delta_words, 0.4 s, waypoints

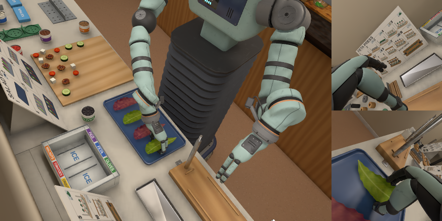R 125 890 574, -1 100 0, 60 0 -80, 42, tips 13 11 104, 17 64 105, 3 65 105. L 283 623 361, 0 100 0, 69 0 73, 81, tips 13 10 103, 18 -89 104, 3 -90 105. Base. Camera 908, 13 76 64, 98 -17 0

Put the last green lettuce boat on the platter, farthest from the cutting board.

R right 0 open 15t500494500i500509500m500509500 L right 0 tipaway 0 B500500500
